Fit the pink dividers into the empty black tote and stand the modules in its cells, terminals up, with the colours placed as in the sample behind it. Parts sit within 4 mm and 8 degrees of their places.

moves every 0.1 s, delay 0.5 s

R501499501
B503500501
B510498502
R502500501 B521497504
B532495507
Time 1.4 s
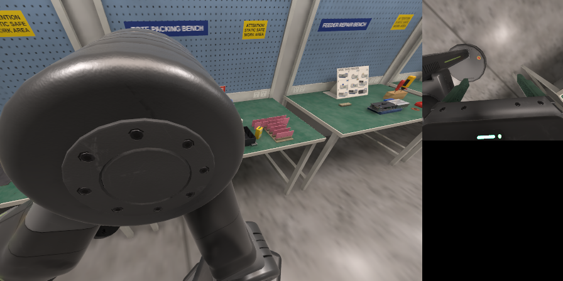C539 R410622268500600500407500537110e490515273

B541494509
R502499501 B549493511
B555493512
B560492513
B564491514
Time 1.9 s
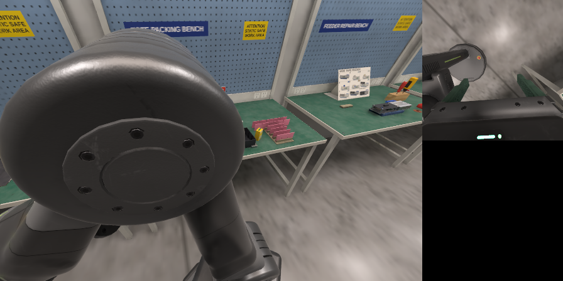C539 R410622269500600500407500537110e489515273

B567491515
B567491515
B565491514
B562492514
B557492513
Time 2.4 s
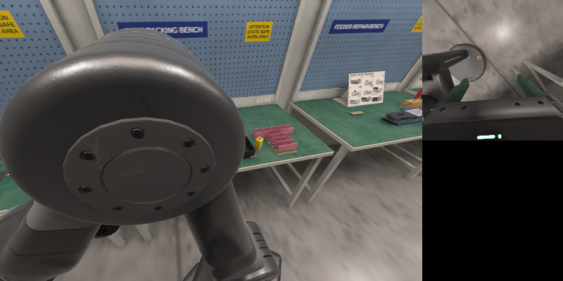C539 R410622268500600500407500538110e488515271

B551493511
B543494509
B534495508
B524496506
B514498503
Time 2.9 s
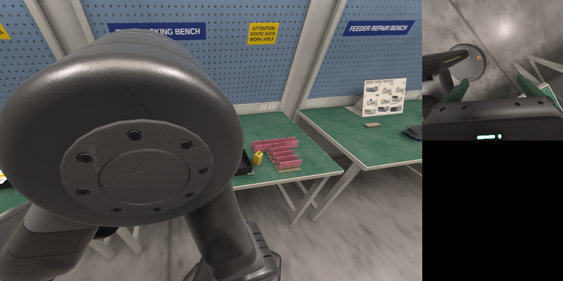C539 R410622268500600500407500537110e488515271

hold
hold
hold
hold
hold
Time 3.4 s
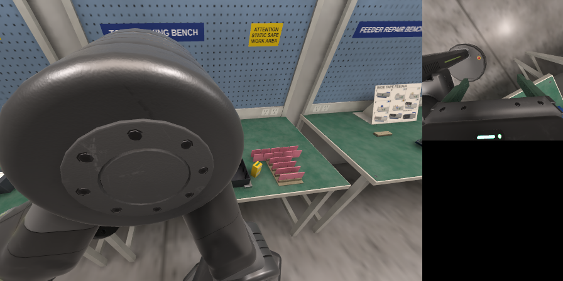C539 R410622268500600500407500537110e489516272

R514501512500496500460
R528503524500491501460
R541505535500488501460
R547506541500486500500
R549507543500485500460
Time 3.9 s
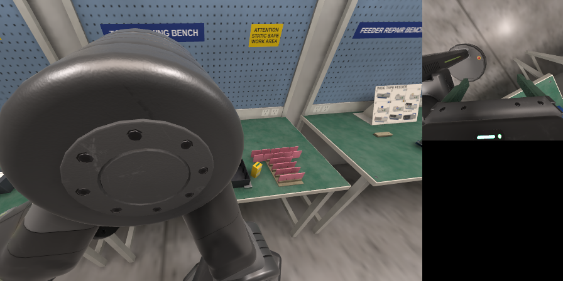C539 R410622268500600500407500537110e490515273

R550507543500484500460
R550507543501484499471
R550507544501485499500
R550507544501485500500
R550507543501484500500
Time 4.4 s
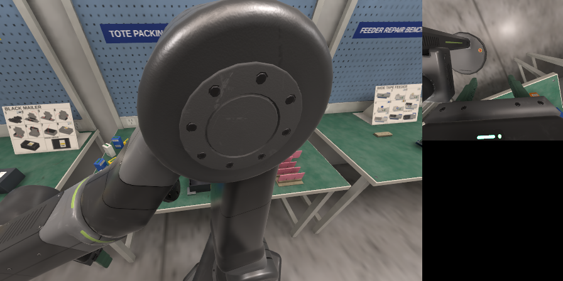C539 R428624284499600500402500518060e502512279

R550507543501484499500
R549507544501485499500
R549507544501485500500
R550507544501484499500
R550507544501484499500
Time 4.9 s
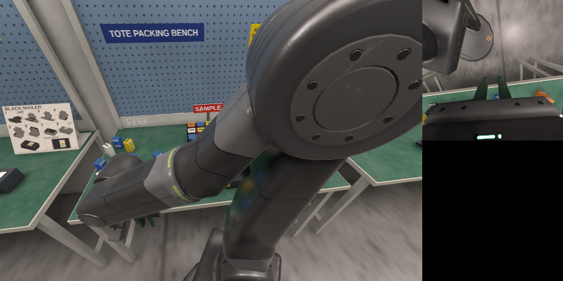C539 R454628307499600499401499489022e520510282

R549507544501484499500
R550507545501485499500
R550507545501485499500
R550507545501484499500
R550507545501484499500
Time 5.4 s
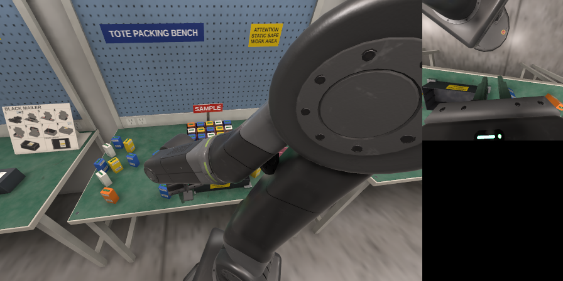C539 R481632330499600499408499461022e526510279

R550508544501484499500
R550508544501485499500
R550507545501485498500
R550507545501484498500
R550507544501484499500
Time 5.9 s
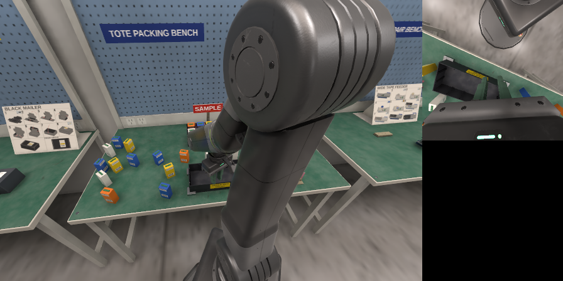C539 R507636353498600499423498436022e518511289

R550507544501484499500
R550508544501484499500
R550508544501485499500
R550507544501485499500
R550507544500484499500
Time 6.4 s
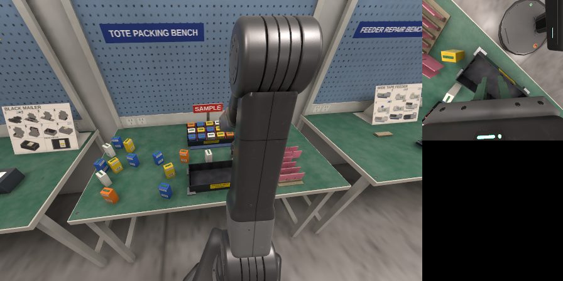C539 R534641376499600499445499416022e519515312

R550507544500484500500
R550508543501485500500
R549507543501485499500
R548507542501484499500
R546507540501485499500
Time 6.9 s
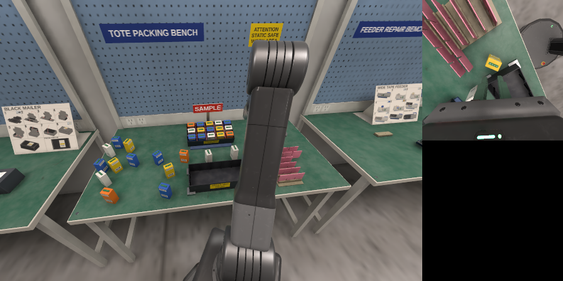C539 R560645399499600500472499404022e530524334

R542506536501487500500
R532504528500490500500
R521503518500494499500
R509501508501497499500
R502499502
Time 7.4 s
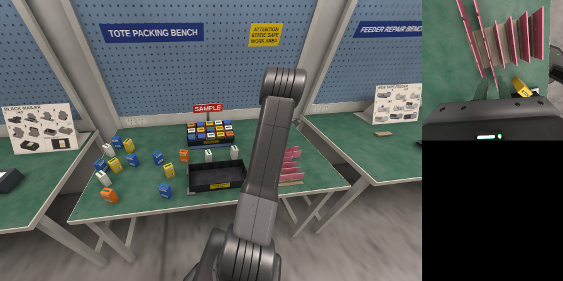C539 R587649422499600500501500400022e544541353

hold
hold
hold
hold
R499499499
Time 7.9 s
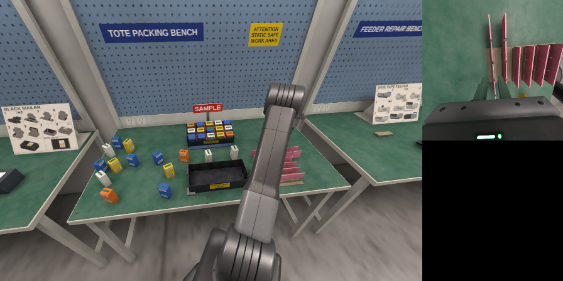C539 R599651433500600500514500401022e553554362

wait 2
R498507498
R498515497
R498520497
R498519497500501500500
R498518498
R498519498
R498525498
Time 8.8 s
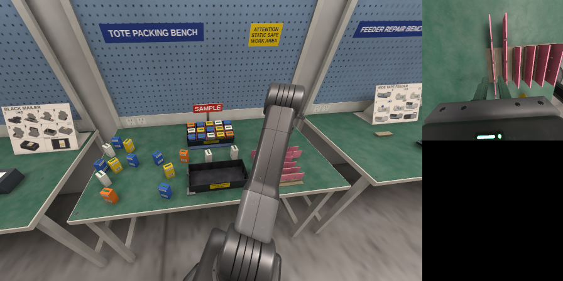C539 R599652433500600500514500401022e553554362

R499528498
R499526499
R500521499
R500512499
hold
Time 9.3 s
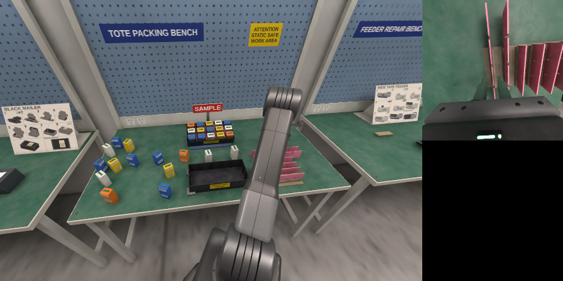C539 R598663432500600500513500401022e554558365

hold
R499498499500500500478
hold
hold
hold
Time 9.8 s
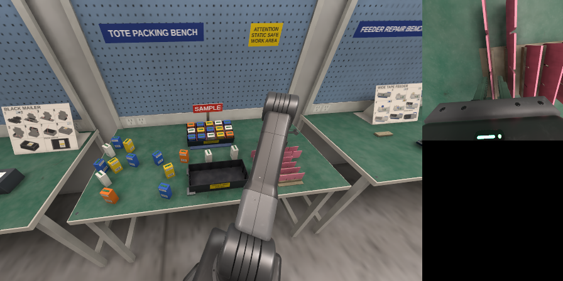C539 R597675432500600500513500401022e555564368

hold
hold
hold
hold
R500483499
R500464499
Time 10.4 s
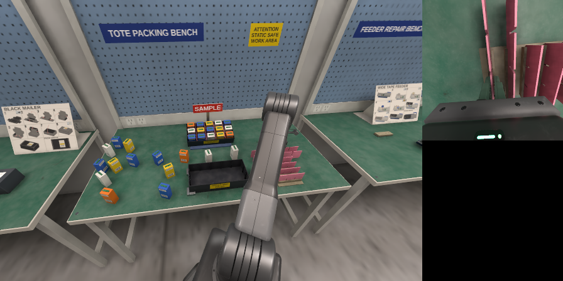C539 R597675432500600500513500401002e555564368

R500450499501500500500
R496447498
R479454490
R459467481
R445483474
R440496471
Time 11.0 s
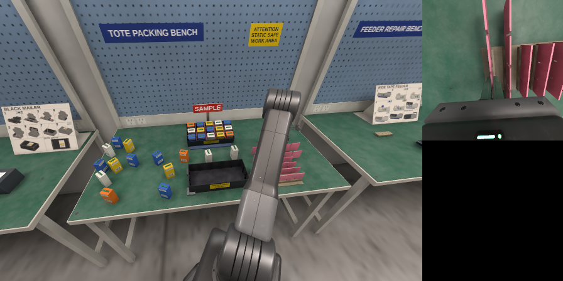C539 R597665432500600500513500401002e554560366

R439503470
R439503470
R439503470
R439503470
R439504470
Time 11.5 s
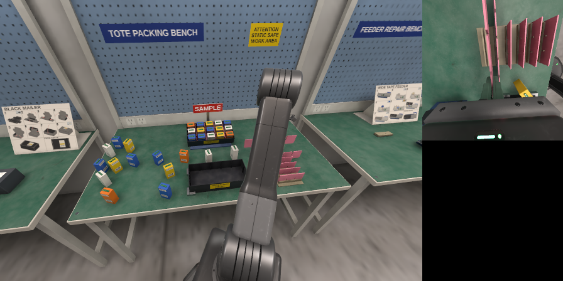C539 R579648424500600501513501401002e544542355

R439504471
R442503472
R447502474
R460502480
R474501486
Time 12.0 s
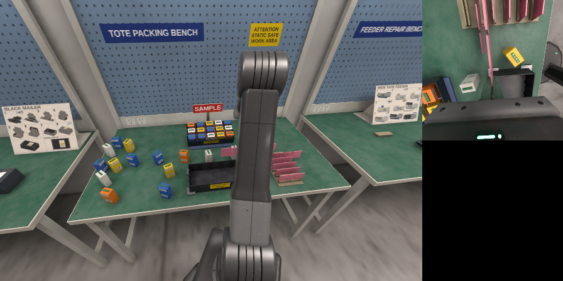C539 R546650408500600501513500401002e527530343

R487500493
hold
hold
hold
hold
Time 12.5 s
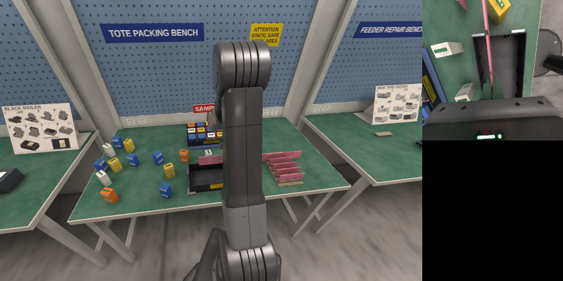C539 R519652395500600500513500401002e513524334

hold
R501499499
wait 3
R488506498
R477512497
R476513497
R482511497500500500500
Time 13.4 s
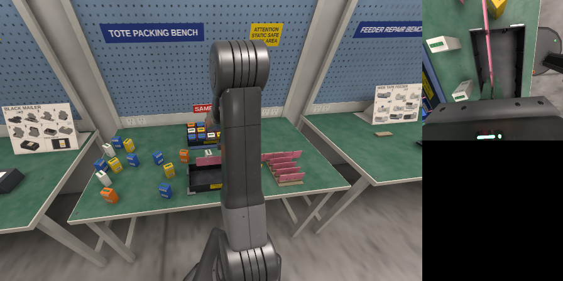C539 R517652394500600500513500401002e512524333

R490510498
R497509498
R501509498
R501510499
R501514499
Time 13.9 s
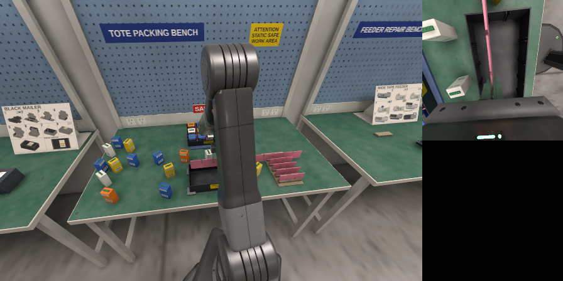C539 R509657393500600500513500401002e508525335

R500518499
R500523499
R500525499
R501521499
R501514499
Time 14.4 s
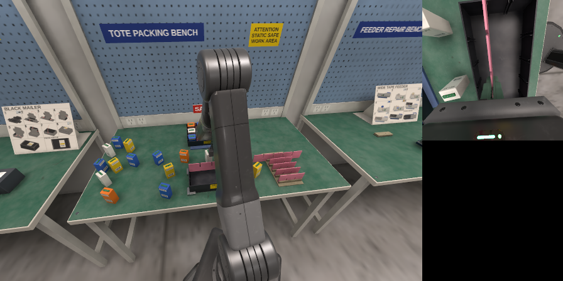C539 R507663393500600500513500401002e505528339

R501507498
hold
hold
R500500499500500500516
hold
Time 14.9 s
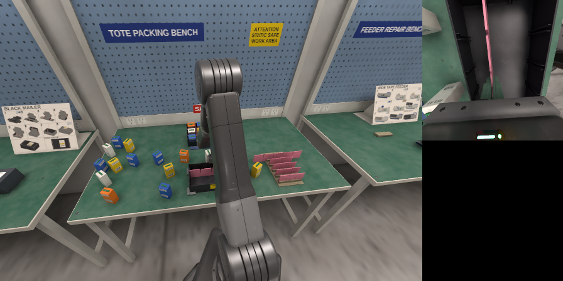C539 R508675393500600500513500401002e503535347

hold
hold
hold
hold
hold
R501499499
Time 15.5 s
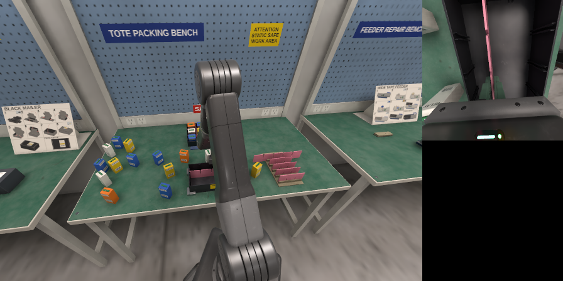C539 R507676393500600500513500401016e503536349

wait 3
R500481499
R502462499
R511450501
R523450506500500500504
R541465512
R556485517
R564497520
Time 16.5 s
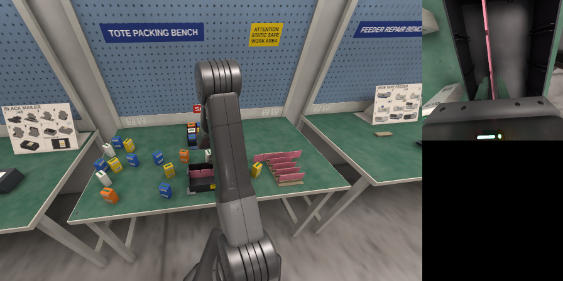C539 R507673393500600500513500401018e503534347

R565501520
R565502519
R566503519
R566503520
R565502520
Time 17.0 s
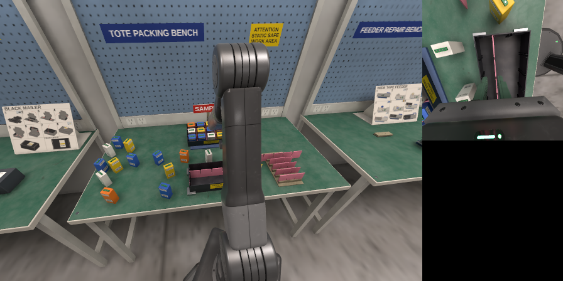C539 R524653399499600500513500401022e515526337

R564502519
R564502519
R561502519
R556501517
R542501512
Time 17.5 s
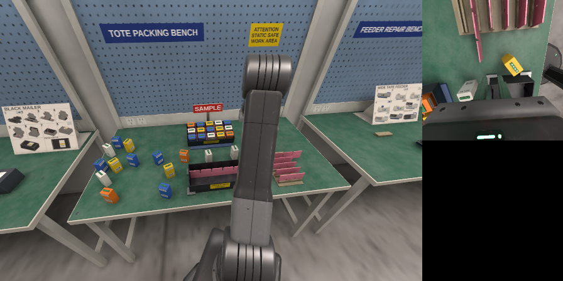C539 R559654410499600500513500401022e532533347

R527500508
R512499504
hold
R500500499
hold
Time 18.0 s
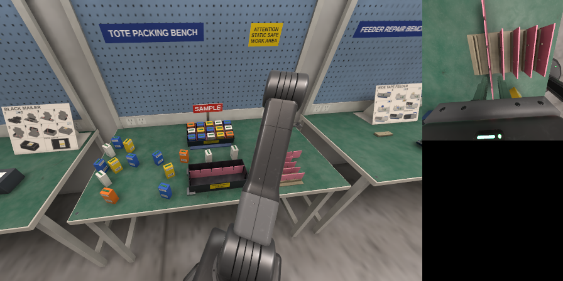C539 R592655420499600500514500401022e550545355

hold
hold
R498499499
hold
hold
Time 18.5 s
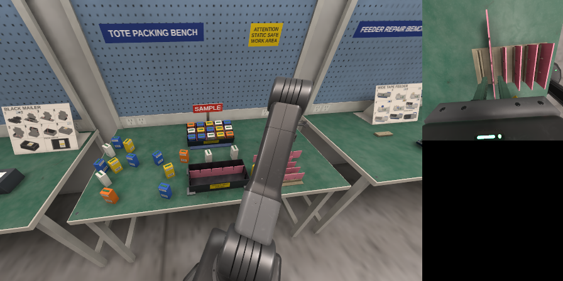C539 R600655422500600500513500401022e554549357

R499499500
hold
hold
R500514499
R499528499
R499535499
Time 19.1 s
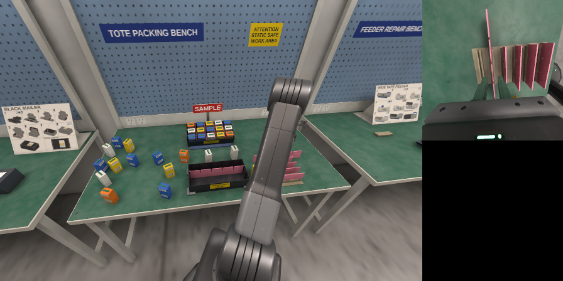C539 R599655422500600500513500401022e553549357

R499534499
R500529499
R500521499
R500510499
hold
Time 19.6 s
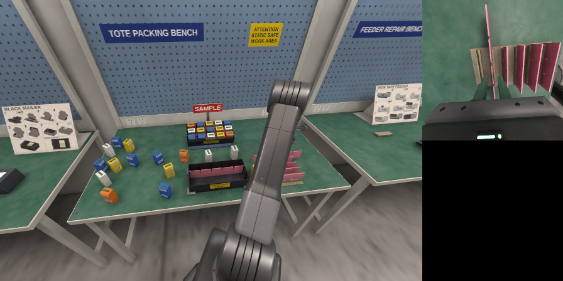C539 R599662423500600500513500401022e554552360

hold
R499499500500500499478
hold
R499499499500500500500
R500499499
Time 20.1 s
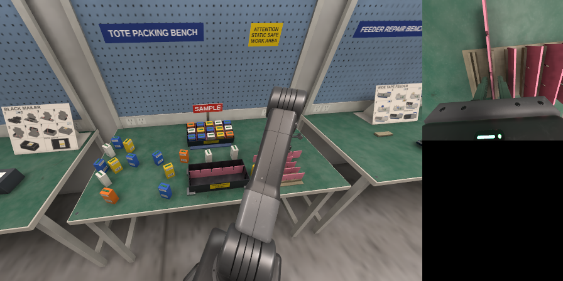C539 R599675422500600500513500401022e556558364

hold
hold
hold
hold
R500482499
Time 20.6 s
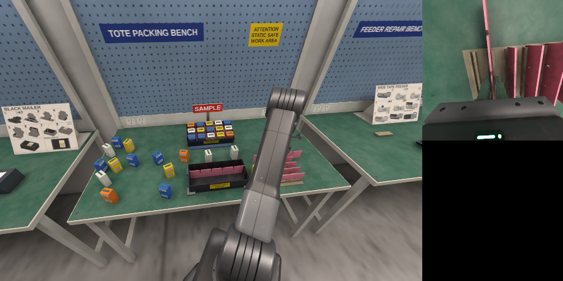C539 R599675422500600500513500401002e556558364

R500464499
R499450499
R496447497
R479454489
R460467479
R446483473
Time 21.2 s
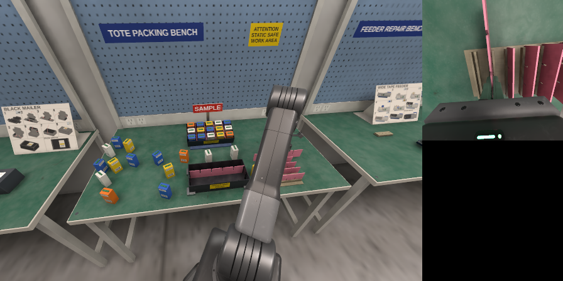C539 R599670422500600500513500401002e556557363

R441497470
R440503470
R440504470
R440503469
R439503469
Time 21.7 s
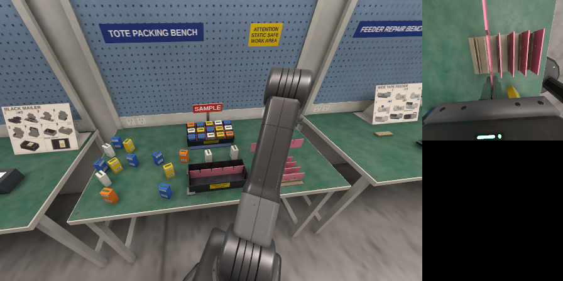C539 R588648417501600501513500401002e547541352

R440503469
R440504469
R443504470
R448503473
R461502480
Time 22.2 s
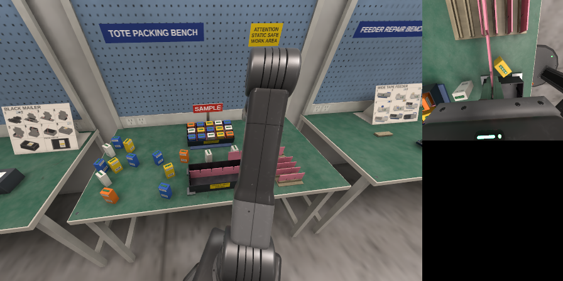C539 R555650401501600500513500401002e531528340

R474501486
R488500493
hold
R500500500
hold
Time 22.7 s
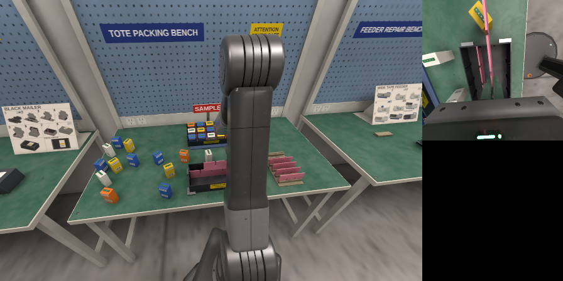C539 R525652385501600500513500401002e516521329

hold
hold
R501499499
hold
hold
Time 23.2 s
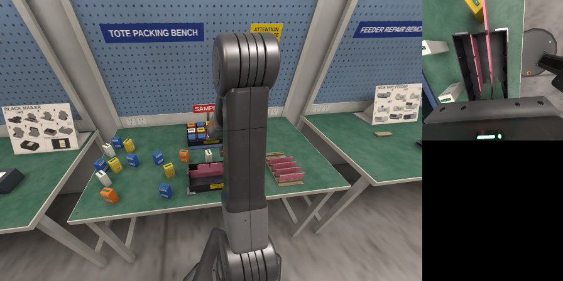C539 R520652383500600500513500401002e513520327

R501500499
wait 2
R487505498
R475511496
R473513496
R479511496
R488510497
R496510499
R500510500
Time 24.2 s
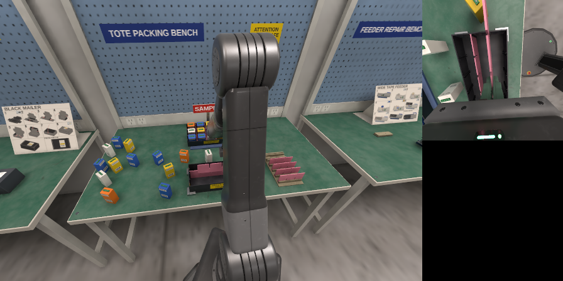C539 R518653383500600500513500401002e512521327

R501510499
R501513499
R501517499
R501523499
R501526499
